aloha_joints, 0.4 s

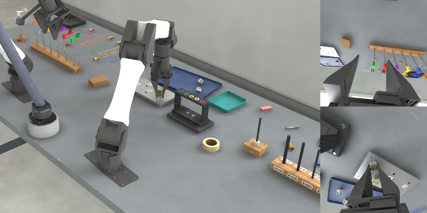R joints 30 45 61 74 89 -17, 423 -100 34, -2 0 -100, -74 68 1, 19. L joints -8 -30 110 81 87 -7, 215 318 189, 32 -1 -95, 1 100 -1, 75. Camera -579 -1245 885, 57 65 -51, 76 -65 3
[-0.134, -0.522, 1.921, 1.419, 1.518, -0.130, 1.00, 0.530, 0.792, 1.069, 1.296, 1.560, -0.299, 0.25]

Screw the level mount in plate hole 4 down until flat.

[-0.134, -0.522, 1.921, 1.419, 1.518, -0.130, 1.00, 0.457, 0.778, 1.095, 1.281, 1.560, 0.415, 0.22]
